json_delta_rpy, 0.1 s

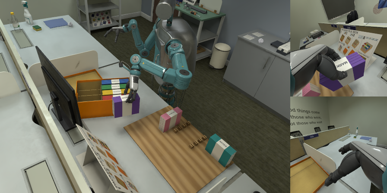R 495 -222 1062, 56 45 -70, 71 -69 12, 96, tips 15 -12 123, 21 106 124, 4 106 125. L 405 520 1051, 40 12 -91, 24 -97 -2, 44, tips 15 -17 124, 21 -76 125, 4 -77 125. Base. Camera 469 1448 1862, -14 -75 -65, -99 12 7

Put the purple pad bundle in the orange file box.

{"left": {"position": {"x": 20.1, "y": -18.5, "z": -0.5}, "rotation": {"roll": -0.3, "pitch": -0.3, "yaw": -0.8}, "grip": 0.31}}
